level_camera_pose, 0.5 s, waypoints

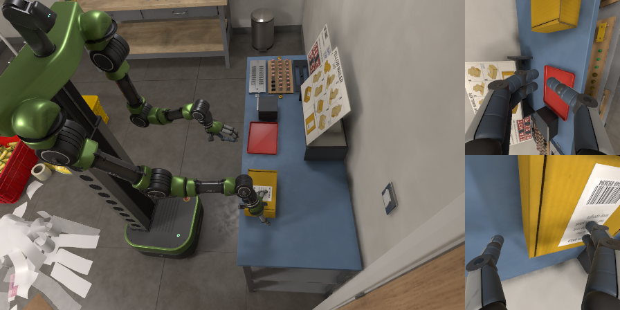R 41 1283 541, 37 89 29, -10 -27 96, 126, tips 0 -73 145, 12 74 146, -12 72 146. L -96 1177 868, 80 57 -20, -55 82 14, 13, tips 0 15 145, 12 -14 147, -12 -14 147. Base. Camera 2155, -7 83 55, 100 9 0
R510821385537589529490473596126t500500500i500500500m500500500 L476794467580557480445582514013t500500500i500500500m500500500 B500500500

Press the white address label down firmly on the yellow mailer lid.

R509818385536589528491473596126i500496501m500499500 L476794467580557479445582514012 B501500500
